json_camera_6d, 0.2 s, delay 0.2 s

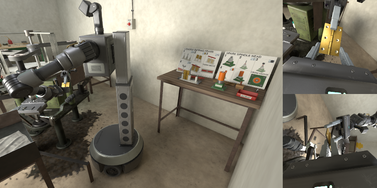R -678 -96 1283, 19 82 -54, 12 -56 -82, 8. L -663 -36 1244, -20 -6 98, 98 -9 20, 61. Base. Camera 1330, 0 -90 -44
{"right": {"position": [-0.678, -0.096, 1.283], "rotation": [0.975, -0.092, 0.202, 0.117, -0.561, -0.819], "gripper": 0.008}, "left": {"position": [-0.663, -0.036, 1.244], "rotation": [-0.075, -0.994, -0.081, 0.977, -0.090, 0.195], "gripper": 0.061}, "base": [0.000, 0.000, 0.000]}

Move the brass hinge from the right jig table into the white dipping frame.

{"right": {"position": [-0.678, -0.097, 1.284], "rotation": [0.975, -0.090, 0.202, 0.118, -0.562, -0.819], "gripper": 0.000}, "left": {"position": [-0.662, -0.035, 1.239], "rotation": [-0.077, -0.994, -0.081, 0.977, -0.091, 0.192], "gripper": 0.079}, "base": [0.000, 0.000, 0.000]}
